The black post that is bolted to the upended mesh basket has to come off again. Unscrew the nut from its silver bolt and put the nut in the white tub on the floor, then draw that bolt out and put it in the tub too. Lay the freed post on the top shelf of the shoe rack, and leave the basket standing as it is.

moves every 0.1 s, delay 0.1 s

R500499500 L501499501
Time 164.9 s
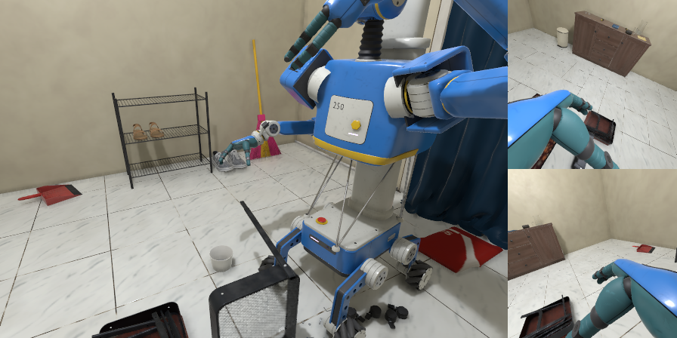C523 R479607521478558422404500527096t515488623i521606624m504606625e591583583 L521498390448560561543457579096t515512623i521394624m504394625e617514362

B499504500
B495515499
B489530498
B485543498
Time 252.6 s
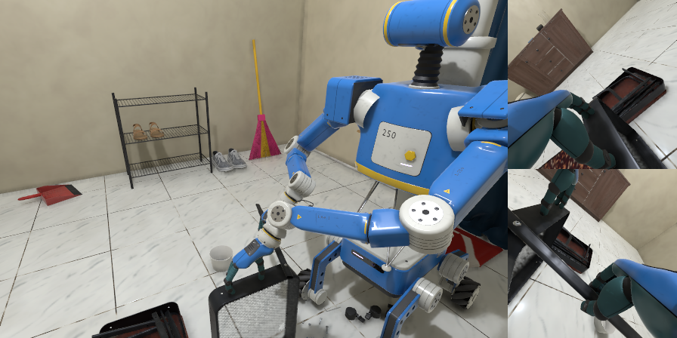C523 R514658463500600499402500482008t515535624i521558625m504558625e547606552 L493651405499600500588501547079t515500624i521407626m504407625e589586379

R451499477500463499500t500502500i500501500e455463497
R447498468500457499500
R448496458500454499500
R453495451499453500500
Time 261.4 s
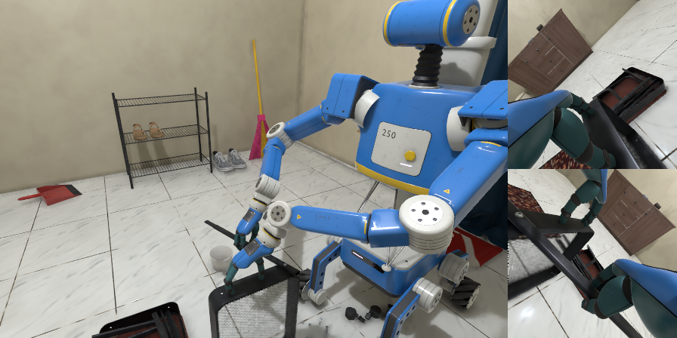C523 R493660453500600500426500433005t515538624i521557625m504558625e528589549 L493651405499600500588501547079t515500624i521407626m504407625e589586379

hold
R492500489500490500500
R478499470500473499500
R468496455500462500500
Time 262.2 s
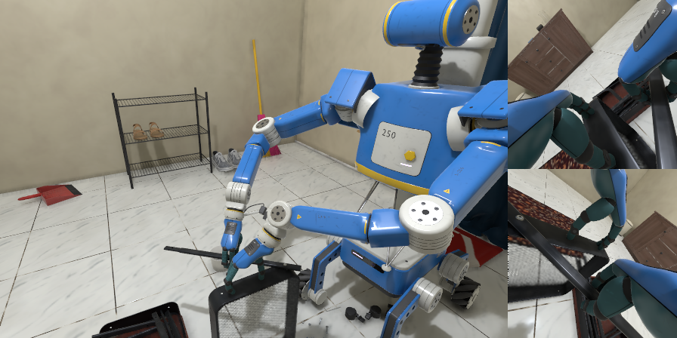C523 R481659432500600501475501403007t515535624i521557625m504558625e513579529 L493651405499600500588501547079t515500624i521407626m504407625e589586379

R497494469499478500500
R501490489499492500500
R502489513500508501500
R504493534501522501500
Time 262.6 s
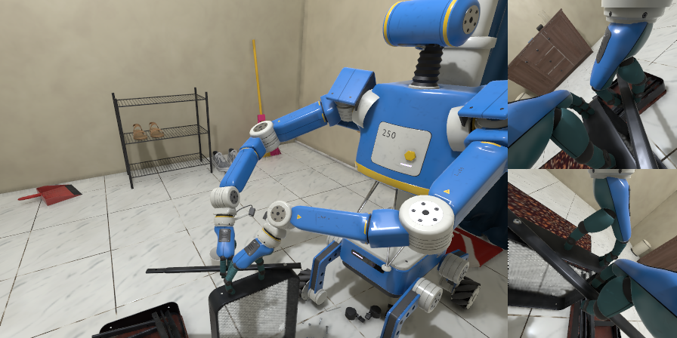C523 R480657423500600500496500400007t515536624i521558625m504558625e510580516 L493651405499600500588501547079t515501624i521407626m504407625e589586379

R511499545500530500500e510494551
R518500547499534499500t500501500e523512556
R523499545499535499500i499499500e531523553
R531499547500540500500e537526549
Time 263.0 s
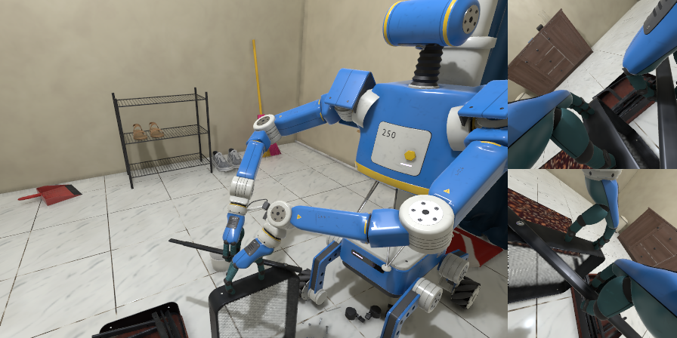C523 R484656439500600500458500409008t515535624i522559626m504558625e513578534 L493651405499600500588501547079t515501624i521407626m504407625e589586379

R540499548501544500500e546533544
R550499545501547500500i500498499e550539533
R555499537500547500500t500502500e549542519
R553499526500542501500i500498499e541540504
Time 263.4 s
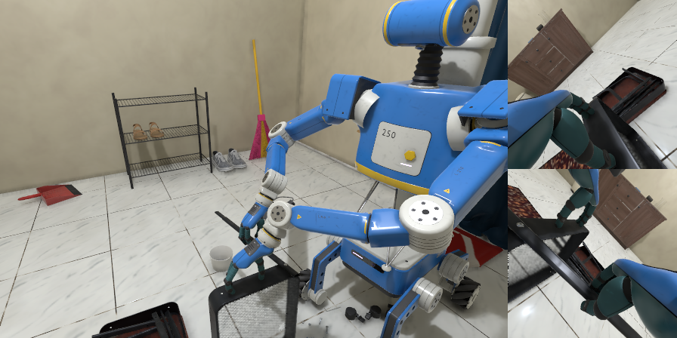C523 R501656457501600500415500447008t515535625i521559626m504558625e530590551 L493651405499600500588501547079t515500624i521407626m504407625e589586379

R546500516501534501500
R527508507501519500500i500498500
R505518501501504499500
R481518494501487500500t500503499
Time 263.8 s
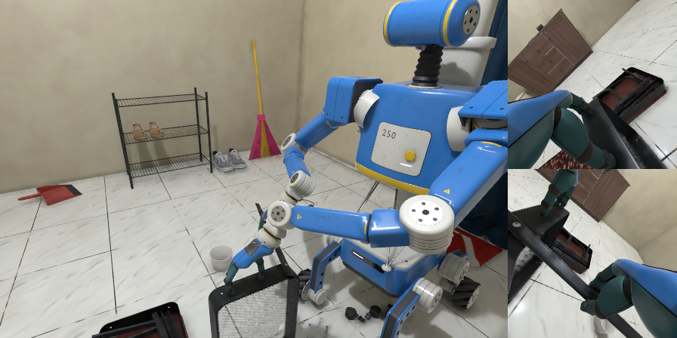C523 R515658463500600499401499483008t515535625i521558626m504558625e544603552 L493651405499600500588501547079t515500624i521407626m504407625e589586379

R465508487501474500500
R452499478501464500500i500501500e459464496
R446496469500457499500e451459486
R448496459500454499500e449460473
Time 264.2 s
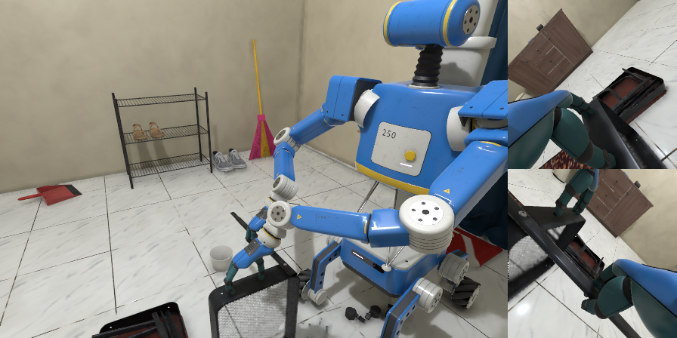C523 R501661458500600501414500449005t515537624i521557625m504558625e536596552 L493651405499600500588501547079t515500624i521407626m504407625e589586379

R453495451499453499500
R462494449499457500500t500499500
R472493452499463500500
R481495455499467500500
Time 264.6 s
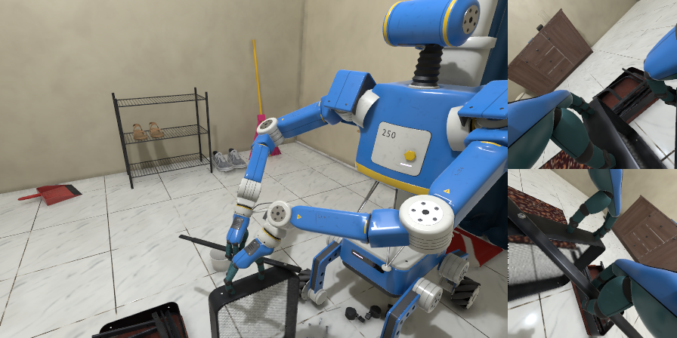C523 R485660440500600501457501410006t515537624i521558625m504558625e517582538 L493651405499600500588501547079t515500624i521407626m504407625e589586379

R486495456499469500500t500499500
R491496458499472501500
R497493472499482500500
R500489492499495500500
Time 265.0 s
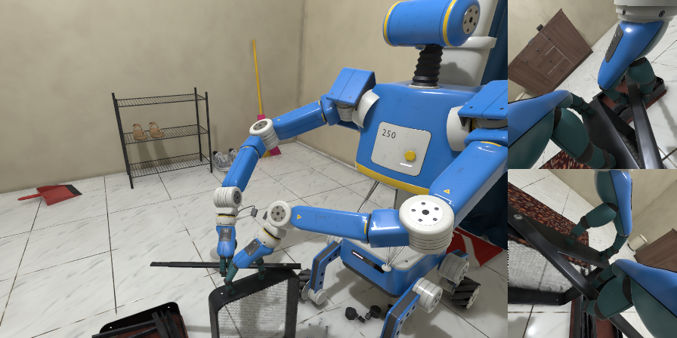C523 R479659423500600500495500400007t515535624i521558625m504558625e510578518 L493651405499600500588501547079t515500624i521407626m504407625e589586379

R502490519500511500500
R506494536500524500500e505491544
R514499546500532500500e517506556
R520500548500535500500t501501500e530523558
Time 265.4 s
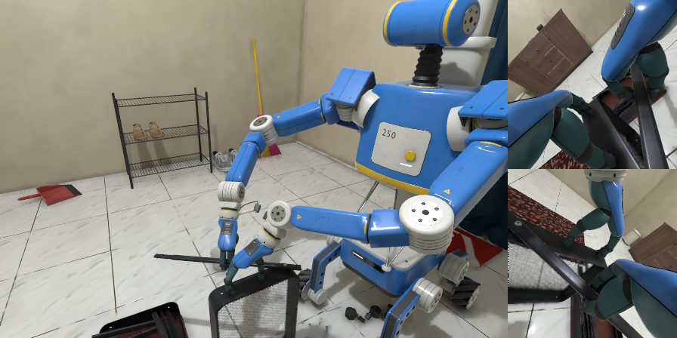C523 R481656431500600500477500403008t515535624i521559626m504558625e510576524 L493651405499600500588501547079t515501624i521407626m504407625e589586379

R525499548500537500500t501502500e536527554
R533499549500542500500e542529549
R544499548500546500500e549535542
R553499543500548500500i500498500
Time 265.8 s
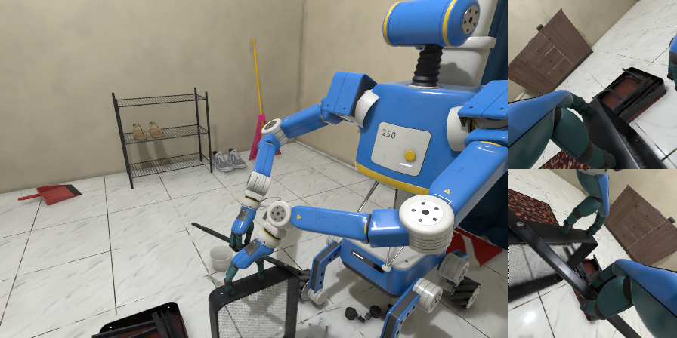C523 R492656450500600500432500427008t515535625i521559626m504558625e523585545 L493651405499600500588501547079t515501624i521407626m504407625e589586379

R556499534500547500500i500498499
R551499522501540500500t500503500i500497499
R541502513501530500500
R520512505501514500500t500503499
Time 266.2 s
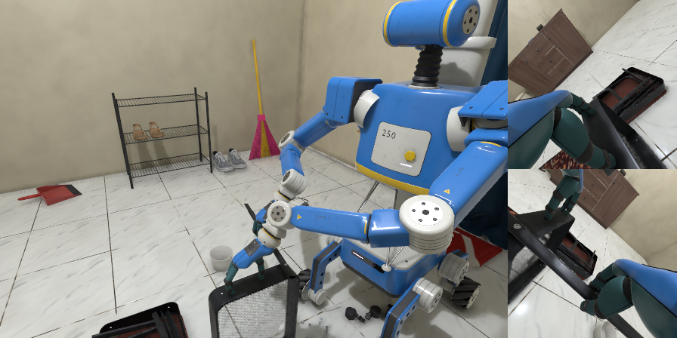C523 R512656463500600499403500476008t515535625i521558625m504558625e542600553 L493651405499600500588501547079t515500624i521407626m504407625e589586379

R498520499501498500500t500503499
R476516492501483500500e481484501
R461505485501471500500t500503499
R449498476501462500500t500502499i500501500
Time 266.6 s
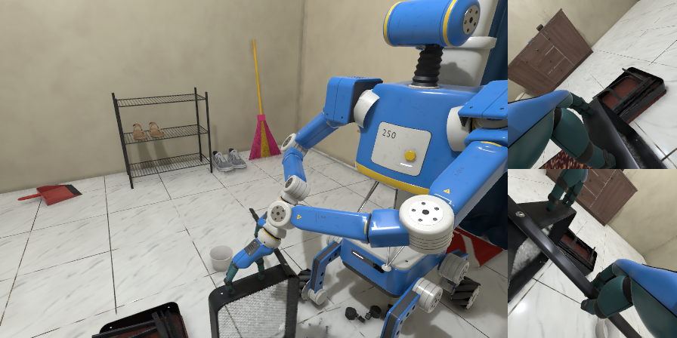C523 R509662462500600499405499470005t515537625i521557625m504558625e544603552 L493651405499600500588501547079t515500624i521407626m504407625e589586379

R449496471500460499500t500501499
R465495478499473500500
R485496490499488500500t500499500
Rt500498501
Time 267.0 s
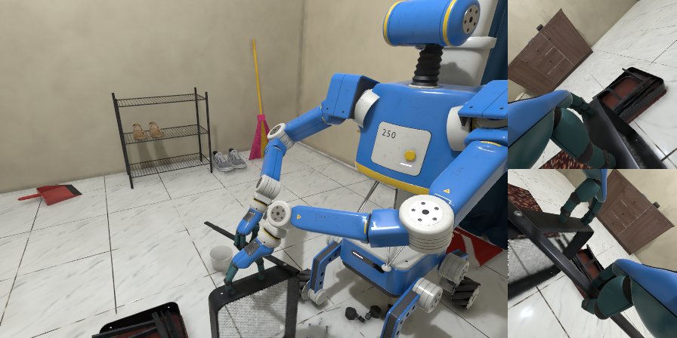C523 R493661453500600500426500433005t515538623i521558625m504558625e529591549 L493651405499600500588501547079t515501624i521407626m504407625e589586379

hold
hold
R491499487500489500500
R476499467500472499500
R467496454500462500500
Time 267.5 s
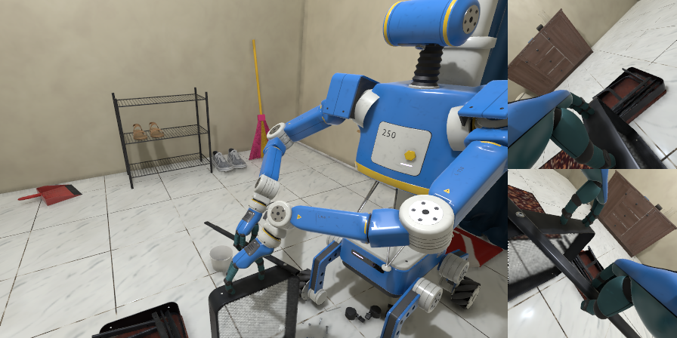C523 R493661451500600500429500429007t515535625i521558625m504558625e527590548 L493651405499600500588501547079t515500624i521407626m504406625e589586379

R471494451500462500500
R479495453500465500500
R485495456500469500500
R491495457499471500500
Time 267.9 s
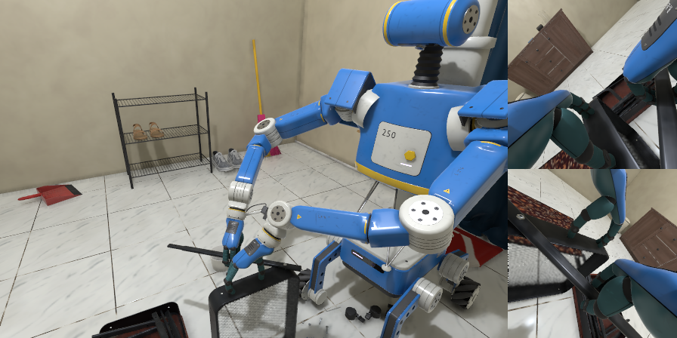C523 R482660434500600501471501404007t515535625i521558625m504558625e513580529 L493651405499600500588501547079t515500624i521407626m504407625e589586379

R497493471499480500500
R500489491499493500500
R502490516500510501500
R506494535500524501500
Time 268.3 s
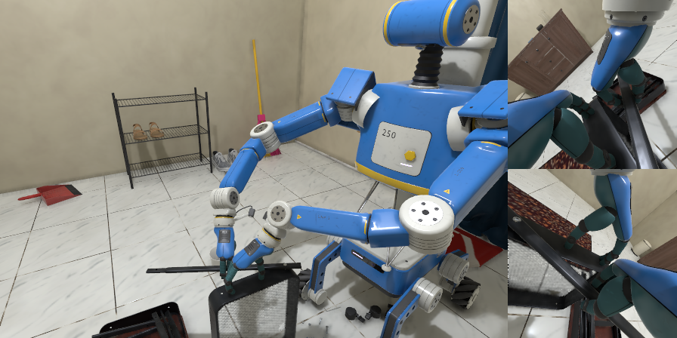C523 R480657423500600500497500400007t515536625i521558625m504558625e510580516 L493651405499600500588501547079t515501624i521407626m504407625e589586379

R513499545500531500500e511495552
R519499547500533499500t499501499i500499500e524513555
R523499545500535499500e532523552
R531499547500540500500e538527549
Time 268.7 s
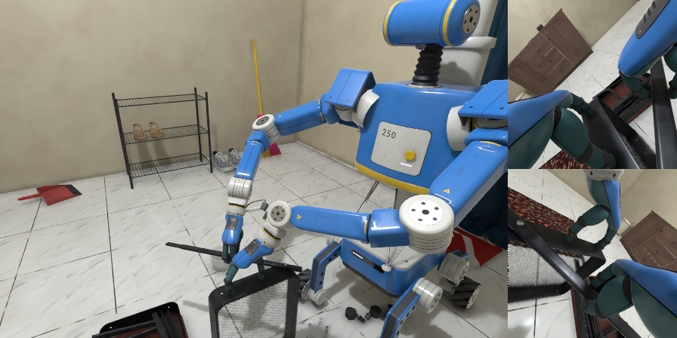C523 R485656440500600500457500410008t515535625i521559626m504558625e517581539 L493651405499600500588501547079t515501624i521407626m504407625e589586379

R541499548500545500500i500498500e547534544
R551499544500548500500t500502500
R555499536500547500500i500497500
R553499525501541501500t501503500i500497499
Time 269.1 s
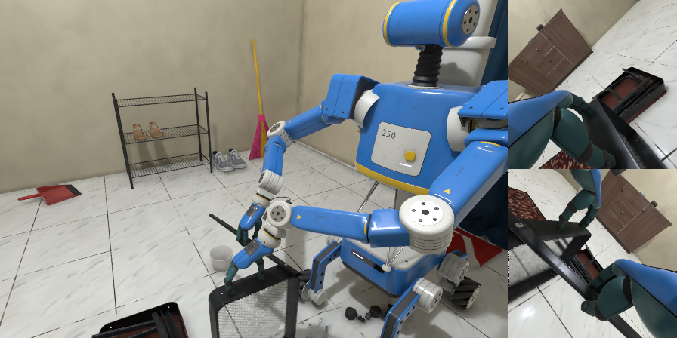C523 R498656456501600499418500442009t514535624i521559626m504558625e531591552 L493651405499600500588501547079t515500624i521407626m504407625e589586379

R543500515501533501500
R524510506
R503520500501502499500e504506496
R480518493501485499500e484487501
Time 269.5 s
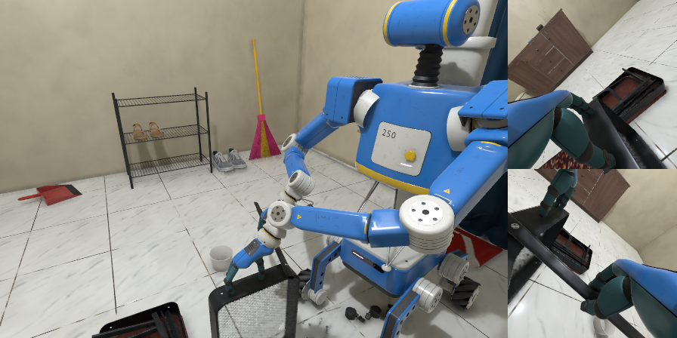C523 R515658463499600499401499483007t515535625i521558625m504558625e545604552 L493651405499600500588501547079t515500624i521407626m504406625e589586379

R463508487501473500500t500503499e469473502
R451499477500463500500t500502499i500501500
R447496468500457499500
R448495458500453499500
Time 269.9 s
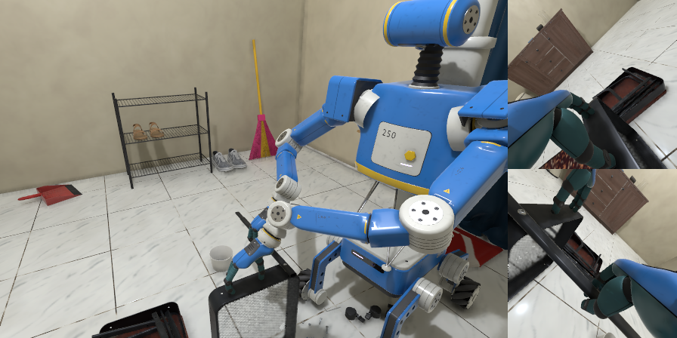C523 R503662459500600500411500455005t515537624i521556625m504558625e536596552 L493651405499600500588501547079t515500624i521407626m504406625e589586379

R453494451499453500500t500499500
R464493449499458500500
R473493451499463500500
R481494453499466500500
